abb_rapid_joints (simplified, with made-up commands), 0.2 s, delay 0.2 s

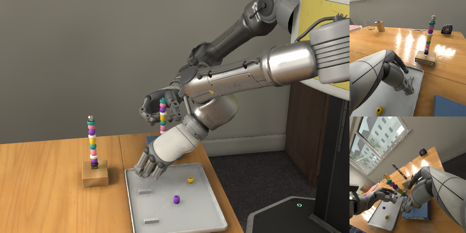R joints 5 53 -40 130 -20 -33 145, 540 -158 84, 42 87 -27, 90 -43 0, 14, tips 16 30 122, 18 73 124, 7 47 81, -11 44 71. L joints 93 35 -99 98 -138 52 -45, 650 -46 28, 14 -49 -86, -96 -28 0, 10, tips 17 -32 122, 18 -69 124, 7 -47 80, -11 -43 71. Torso joints 529. Base. Camera 1131 807 617, -50 -76 -42, -84 55 0
T_ROB_R: MoveAbsJ [5.1,53.2,-39.6,130.3,-20.1,-32.9,145.0], v10, fine, tool0;
T_ROB_R: g_MoveTo 13.9;
T_ROB_R: Set_thumb [16.3,29.7,121.9];
T_ROB_R: Set_index [17.9,72.8,124.0];
T_ROB_R: Set_middle [6.7,46.8,80.6];
T_ROB_R: Set_ring [-10.9,43.5,71.1];
T_ROB_L: MoveAbsJ [93.3,35.3,-98.8,98.3,-138.0,52.3,-45.2], v10, fine, tool0;
T_ROB_L: g_MoveTo 9.9;
T_ROB_L: Set_thumb [16.6,-32.3,122.4];
T_ROB_L: Set_index [18.1,-69.3,123.7];
T_ROB_L: Set_middle [6.9,-47.4,79.5];
T_ROB_L: Set_ring [-10.7,-43.3,71.0];
Set_torso [529.4];
Set_base [0.0,0.0,0.0];

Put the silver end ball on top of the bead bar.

T_ROB_R: MoveAbsJ [8.2,51.3,-42.0,130.0,-19.1,-36.0,143.7], v80, fine, tool0;
T_ROB_R: g_MoveTo 13.6;
T_ROB_R: Set_thumb [16.1,30.1,121.9];
T_ROB_R: Set_middle [6.6,47.2,80.3];
T_ROB_R: Set_ring [-10.9,43.5,71.2];
T_ROB_L: MoveAbsJ [91.7,32.4,-98.7,95.3,-139.5,52.2,-44.8], v60, fine, tool0;
T_ROB_L: g_MoveTo 10.0;
T_ROB_L: Set_thumb [16.4,-32.8,122.3];
T_ROB_L: Set_index [17.6,-68.9,123.5];
T_ROB_L: Set_middle [6.9,-47.6,78.9];
T_ROB_L: Set_ring [-10.8,-43.5,70.4];
Set_base [0.0,-0.1,0.0];
